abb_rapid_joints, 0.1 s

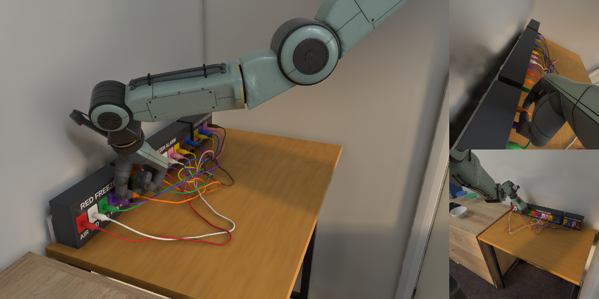R joints -32 42 39 -25 -90 132, 662 259 43, 18 19 -96, -7 -98 -21, 0, tips 22 44 129, 25 66 131, 8 54 76, -13 51 68. Torso joints 740. Camera 131 798 494, 44 -80 -41, -88 -48 0
MoveAbsJ [-32.3,41.6,39.4,-24.6,-90.4,132.3], vmax, fine, tool0;
g_MoveTo 0.0;
Set_thumb [22.1,43.7,128.6];
Set_index [24.9,66.4,130.8];
Set_middle [8.5,54.0,76.4];
Set_ring [-13.4,51.2,68.0];
Set_torso [740.4];

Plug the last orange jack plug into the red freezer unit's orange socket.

MoveAbsJ [-32.0,43.9,35.3,-24.6,-88.6,132.9], vmax, fine, tool0;
Set_thumb [26.1,67.6,113.7];
Set_index [29.5,44.0,115.0];
Set_middle [8.5,54.4,75.8];
Set_ring [-13.4,51.2,67.4];
